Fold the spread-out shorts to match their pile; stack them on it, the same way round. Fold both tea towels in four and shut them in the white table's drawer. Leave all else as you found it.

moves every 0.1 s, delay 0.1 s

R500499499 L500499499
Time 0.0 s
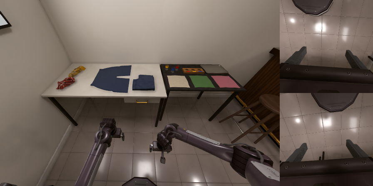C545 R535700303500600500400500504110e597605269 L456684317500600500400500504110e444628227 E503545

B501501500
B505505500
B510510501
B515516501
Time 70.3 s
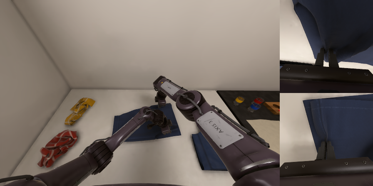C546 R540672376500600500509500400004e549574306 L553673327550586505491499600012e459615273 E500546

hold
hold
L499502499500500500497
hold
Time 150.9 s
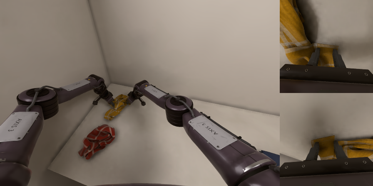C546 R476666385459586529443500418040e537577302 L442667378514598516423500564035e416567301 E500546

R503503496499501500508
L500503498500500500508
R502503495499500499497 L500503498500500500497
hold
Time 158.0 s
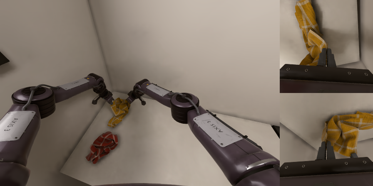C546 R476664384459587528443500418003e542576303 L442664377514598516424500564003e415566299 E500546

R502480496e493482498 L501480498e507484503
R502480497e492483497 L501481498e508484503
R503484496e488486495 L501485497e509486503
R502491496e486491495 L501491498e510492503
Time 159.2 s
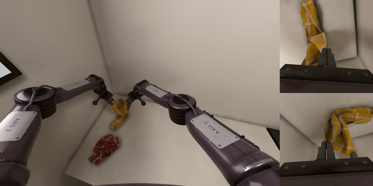C546 R476665384459587528443500418003e539576302 L442666377514598516424500564003e415566299 E500546

hold
hold
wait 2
R506492493500498498500 L504493497499502501500
R511486491499496496500 L507486496499506502500
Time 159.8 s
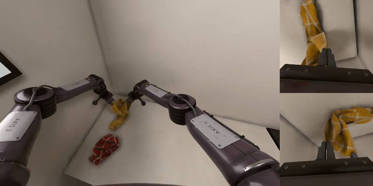C546 R476665384459587528443500418003e539576302 L442666377514598516424500564003e415566299 E500546

R517480489497494495500 L511479494499510502500
R520476487496492494500 L513476492498512503500
R522475487496490493500 L514475491498513503500
R522476486496490492500 L516476491498513503500
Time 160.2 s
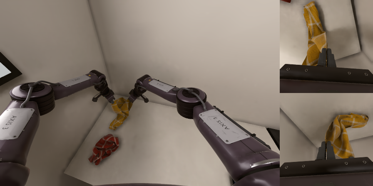C546 R481659381462590523449501414003e548569305 L445660376513598513431499572003e416560300 E500546

R522478486496491492500 L516477491498513503500
R523479486496491492500 L517478491497513503500
R524482486496491493500 L517481491498513503500
R525483486497491493500 L518483492498513502500
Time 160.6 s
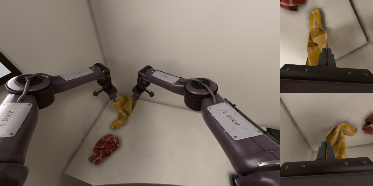C546 R490649377470595513462501407003e552560307 L452650373510599508447499585003e419554302 E500546

R526484486498491493500 L519484491498513503500
R527485486498491493500 L520484490499512503500
R527486485499491493500 L520485489500512503500
R527486485499491493500 L520485489500512503500
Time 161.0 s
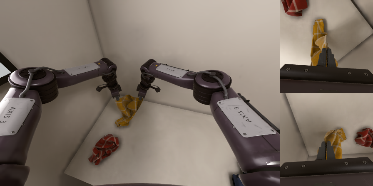C546 R502642371481598506477501403003e558553308 L460642370507600503466500594003e423549304 E500546

R528487485499492492500 L521487488499511503500
R529488485498492492500 L521488488499511502500
R530490485498492493500 L522489487499512502500e518492503
R529491486499492494500 L522490488499512503500e521491503
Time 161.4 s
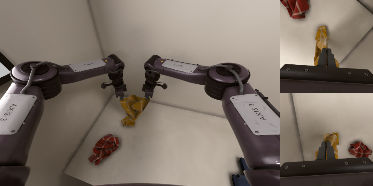C546 R514636366492600502490502401003e565547308 L469636366503600501483499599003e428545305 E500546

R524493487499493494500 L518493489500509503500e519495503
R517495490499495496500e501489499 L513495491500506501500e512498501
R508497494 L506498495500504500500
R502498497500499499500
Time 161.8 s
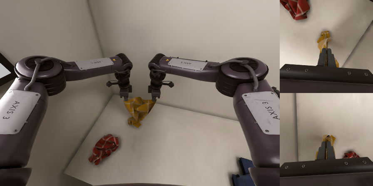C546 R524634361499600501500501400003e570542306 L477633362500600500498500600003e432542305 E500546

R499499499
hold
hold
hold
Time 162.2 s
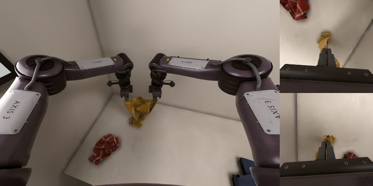C546 R525633361500600500501500400003e571541306 L477633362500600500499500600003e433542305 E500546

R500499497
R500498497
hold
R500499498 L499499498
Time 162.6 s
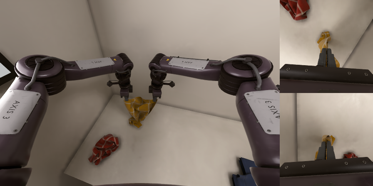C546 R525633361500600500501500400003e571541306 L477633362500600500499500600003e433542305 E500546

hold
hold
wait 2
B497498497
B488492489
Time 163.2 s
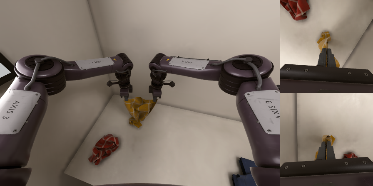C546 R525633361500600500501500400003e571541306 L477633362500600500499500600003e433542305 E500546

B476484477
B465477466
B457472458
B451469453
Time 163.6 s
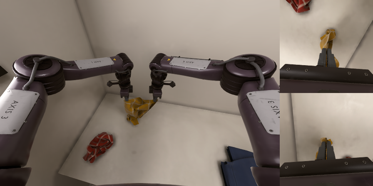C547 R526633359501600500501500400003e575540303 L479634360501600500499500600003e435541302 E500546

L502499497500500501500 B451469452
L497501499 B455471456
B462476463
B471482473
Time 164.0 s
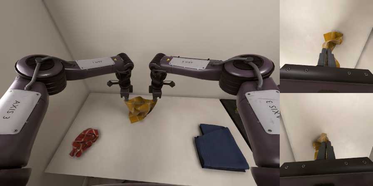C546 R524633361499600501501501400003e566541311 L477633362499600500499500600003e428542308 E500546

B484490484
hold
L497501502
hold
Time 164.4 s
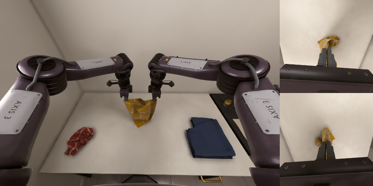C546 R524633362500600501501501400003e568541309 L476633363499600500499500600003e432542308 E500546

hold
hold
hold
hold
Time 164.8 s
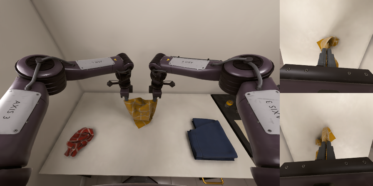C546 R525633360500600500501500400003e572541305 L477633361499600500499500600003e434541305 E500546

hold
hold
hold
hold
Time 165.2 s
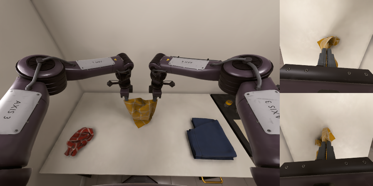C546 R525633361500600500501500400003e571541306 L477633362499600500499500600003e434542305 E500546

L500498497
hold
hold
hold
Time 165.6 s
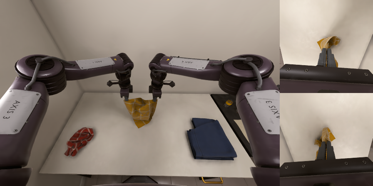C546 R525633361500600500501500400003e571541306 L477633362499600500499500600003e433541305 E500546

hold
hold
R500499498
hold
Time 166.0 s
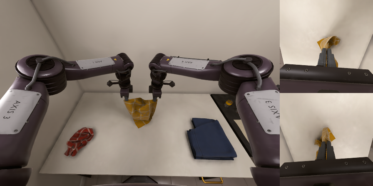C546 R525633361500600500501500400003e571541306 L477633362499600500499500600003e433541305 E500546

R500496497 L500496497
R500490495 L499490495e503491499
R500483493e499486498 L498483492e499483496
R501476491e500481496 L497476489
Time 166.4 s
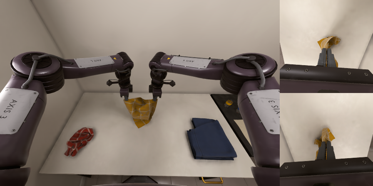C546 R525631360500600501501501400003e572540305 L477631361499600500499500600003e433539305 E500546

R501471489e501480495 L497471487e495480494
R501470489e500478494 L496469487e496479493
R502470490e499479493 L496470488e497478492
R502470490499500500500e498478492 L497470489e499477491
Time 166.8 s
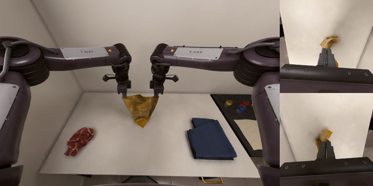C546 R525620357500600501501501400003e574530303 L476620357499600500499500600003e429530302 E500546

R502470491e497478492 L497470490e498479491
R502470491e498480492 L496470490e499479490
R502470491e497479490 L496470490500500499500e501478489
R502470491e496479490 L496469491e500481489
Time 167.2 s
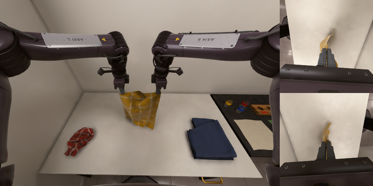C546 R526605353500600500501500400003e575520298 L474605352500600500499500600003e427519297 E500546

R503469492e495480490 L496469491e502483490
R503470492e494479488 L495469492e505480488
R504470493e494482488 L495470493e506481488
R505469493e496484489 L496469493e507481487
